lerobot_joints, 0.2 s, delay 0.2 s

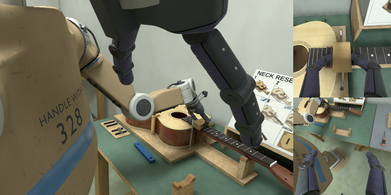R joints 125 48 -42 144 -83 46 -102, 232 -164 536, 32 46 -83, 69 -71 -13, 126, tips 0 -74 146, 0 74 147. L joints 38 3 31 68 36 -63 51, 540 541 150, 48 30 -82, 51 -86 -1, 42, tips 0 29 146, 0 -29 146. Torso joints 707. Base. Camera 181 -365 612, 10 93 -35, 100 -9 4
{"right_j1.pos": 125.2, "right_j2.pos": 48.2, "right_j3.pos": -42.3, "right_j4.pos": 144.3, "right_j5.pos": -83.1, "right_j6.pos": 46.2, "right_j7.pos": -101.5, "right_grip.pos": 100, "right_thumb_x.pos": 0.0, "right_thumb_y.pos": -74.4, "right_thumb_z.pos": 146.1, "right_index_x.pos": 0.0, "right_index_y.pos": 73.6, "right_index_z.pos": 146.7, "left_j1.pos": 37.8, "left_j2.pos": 3.4, "left_j3.pos": 30.9, "left_j4.pos": 68.4, "left_j5.pos": 35.8, "left_j6.pos": -62.6, "left_j7.pos": 50.9, "left_grip.pos": 33, "left_thumb_x.pos": 0.0, "left_thumb_y.pos": 28.6, "left_thumb_z.pos": 145.6, "left_index_x.pos": 0.0, "left_index_y.pos": -29.5, "left_index_z.pos": 146.1, "t1.pos": 707.1, "forward.pos": 0.0, "left.pos": 0.0, "turn_left.pos": 0.0}

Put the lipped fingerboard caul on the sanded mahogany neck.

{"right_j1.pos": 125.2, "right_j2.pos": 48.2, "right_j3.pos": -42.3, "right_j4.pos": 144.3, "right_j5.pos": -83.1, "right_j6.pos": 46.2, "right_j7.pos": -101.5, "right_grip.pos": 100, "right_thumb_x.pos": 0.0, "right_thumb_y.pos": -74.4, "right_thumb_z.pos": 146.1, "right_index_x.pos": 0.0, "right_index_y.pos": 73.6, "right_index_z.pos": 146.8, "left_j1.pos": 37.8, "left_j2.pos": 3.4, "left_j3.pos": 30.9, "left_j4.pos": 68.5, "left_j5.pos": 35.8, "left_j6.pos": -62.6, "left_j7.pos": 50.9, "left_grip.pos": 38, "left_thumb_x.pos": 0.0, "left_thumb_y.pos": 33.8, "left_thumb_z.pos": 145.7, "left_index_x.pos": 0.0, "left_index_y.pos": -33.8, "left_index_z.pos": 146.3, "t1.pos": 707.1, "forward.pos": 0.0, "left.pos": 0.1, "turn_left.pos": 0.0}
